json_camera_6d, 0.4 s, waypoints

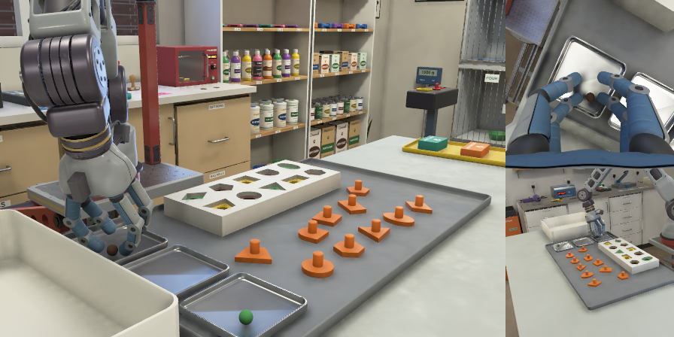R -192 95 708, 7 81 58, 97 7 -21, 23, tips 18 -19 146, 18 19 146, -18 19 147, -18 -19 146. Base. Camera 318, 1 -96 -27
{"arm": {"position": [-0.192, 0.095, 0.708], "rotation": [0.211, -0.576, 0.790, 0.975, 0.067, -0.212], "gripper": 0.023, "thumb": [0.018, -0.019, 0.146], "index": [0.018, 0.019, 0.146], "middle": [-0.018, 0.019, 0.147], "ring": [-0.018, -0.019, 0.146]}, "base": [0.000, 0.000, 0.000]}

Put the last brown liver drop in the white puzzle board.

{"arm": {"position": [-0.192, 0.097, 0.709], "rotation": [0.212, -0.575, 0.790, 0.975, 0.067, -0.213], "gripper": 0.022, "thumb": [0.018, -0.019, 0.146], "index": [0.018, 0.018, 0.146], "middle": [-0.018, 0.019, 0.146], "ring": [-0.018, -0.019, 0.146]}, "base": [0.000, 0.000, 0.000]}
